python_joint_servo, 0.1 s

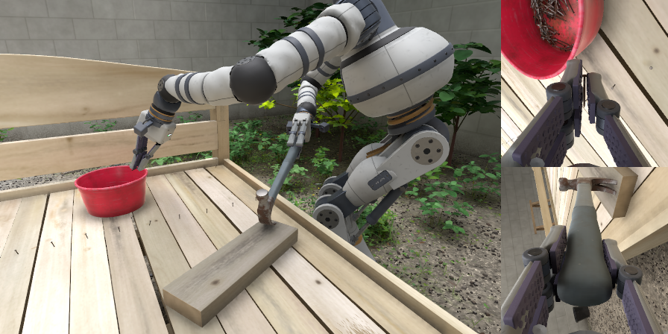R joints 75 34 73 122 -10 10 -42, 195 117 194, -4 95 -31, -2 -31 -95, 32. L joints 81 53 120 87 -132 -62 -54, 579 343 183, 49 6 -87, -87 -1 -49, 4. Torso joints 307. Camera 14 1057 470, 31 -89 -33, -95 -32 -1
right.servo_j([1.302, 0.593, 1.273, 2.122, -0.179, 0.170, -0.732])
right.gripper.move(0.032)
left.servo_j([1.410, 0.920, 2.093, 1.525, -2.302, -1.090, -0.935])
left.gripper.move(0.004)
torso.move(0.307)

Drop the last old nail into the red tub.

right.servo_j([1.449, 0.522, 1.203, 2.192, -0.078, 0.308, -0.695])
right.gripper.move(0.022)
left.servo_j([1.454, 0.761, 2.084, 1.328, -2.406, -1.017, -0.905])
left.gripper.move(0.001)
